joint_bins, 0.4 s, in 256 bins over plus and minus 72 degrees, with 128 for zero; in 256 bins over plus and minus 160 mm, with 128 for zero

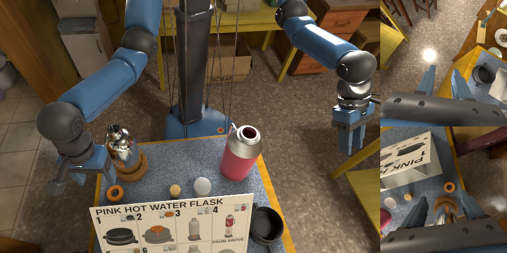R joints 45 28 77 2 -99 163, 466 -591 246, 9 -4 -100, -46 -89 0, 70. L joints -17 27 76 -9 -71 -162, 700 68 276, 56 0 -83, 1 -100 1, 37. Torso joints 845. Base. Camera 763 -484 797, -50 28 -82, 45 89 2

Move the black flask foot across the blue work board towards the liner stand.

128 128 128 128 128 128 190 131 130 120 126 142 127 99 128 128 128 128
